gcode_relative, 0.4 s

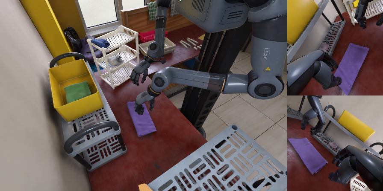R 327 -98 128, 21 13 -97, 91 33 25, 29, tips 17 24 124, 26 69 125, 6 69 125, -15 69 121. L 359 117 135, -11 17 -98, -90 39 17, 29, tips 17 -24 124, 26 -69 125, 6 -69 124, -15 -70 121. Base. Camera 500 534 743, -19 -63 -75, -94 33 -3

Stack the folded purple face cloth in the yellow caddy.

T1 G91 G1 X2.5 Y-2.9 Z4.7 A-0.6 B1.2 C1.1 S28.8
T2 G91 G1 X8.2 Y-11.2 Z1.3 A0.4 B0.1 C-12.1 S28.9
